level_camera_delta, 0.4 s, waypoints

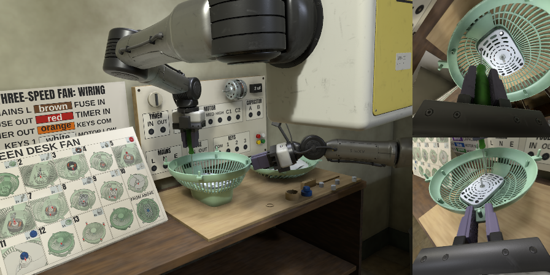R 136 298 1028, -95 26 19, 20 0 98, 16. L -65 238 1087, 0 100 0, 96 0 -29, 19. Base. Camera 431, -1 20 98, 100 6 0

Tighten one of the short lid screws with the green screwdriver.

R500500500500500500493 L501500500501610500492 B500500500
